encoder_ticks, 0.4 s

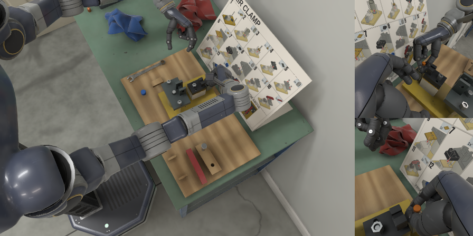R joints -11 53 20 30 34 -74 -40, 608 15 82, -36 42 -83, 75 66 2, 0, tips 17 43 122, 18 48 123, 6 45 62, -10 43 56, -22 42 51. L joints 38 62 -74 43 120 -75 -29, 565 150 159, -46 -62 -64, -80 60 0, 53, tips 15 -13 125, 24 -81 126, 7 -81 126, -10 -40 66, -21 -39 59. Torso joints 696. Base. Camera 267 -411 1049, 16 33 -93, 88 -48 -2
1922,2648,2272,2393,2435,1207,1590,0,17,43,122,18,48,123,6,45,62,-10,43,56,-22,42,51,2481,2758,1208,2539,3418,1194,1714,53,15,-13,125,24,-81,126,7,-81,126,-10,-40,66,-21,-39,59,696,0,0,2048

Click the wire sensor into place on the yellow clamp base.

1927,2655,2272,2392,2435,1207,1589,0,17,38,122,17,52,123,6,45,62,-10,44,55,-21,42,51,2480,2758,1208,2538,3418,1195,1714,53,15,-13,125,24,-81,126,7,-81,126,-10,-40,66,-21,-39,59,696,0,0,2048
